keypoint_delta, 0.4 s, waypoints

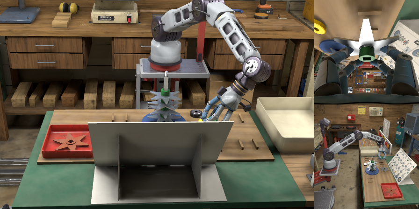R 211 725 1262, -58 81 -4, 7 0 -100, 60, tips 18 -37 147, 18 38 147, -18 15 142, -18 -15 142. Base. Camera 844, 1 47 89, 100 -3 0

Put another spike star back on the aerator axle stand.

R429384564501500484499499513t500517497i500475495m500500500r500500500
